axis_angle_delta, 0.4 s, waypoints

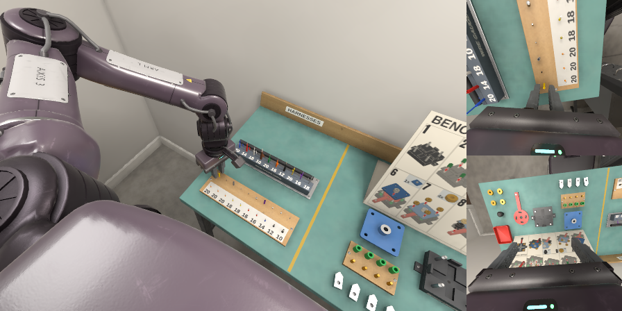R 483 -352 322, 0 0 -100, 0 100 0, 110. L 389 294 32, 0 0 -100, -97 24 0, 17. Base. Head 35 54. Camera 116 42 639, 47 33 -81, 57 -82 0

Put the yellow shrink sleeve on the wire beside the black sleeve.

right position: -0.1 0.0 0.0; rotation: 0.13 -0.98 -0.17 0.1
left position: 0.0 0.0 -0.3; rotation: 0.12 -0.96 0.26 0.1
base: 0.0 0.0 0.0
head: -0.1 0.0
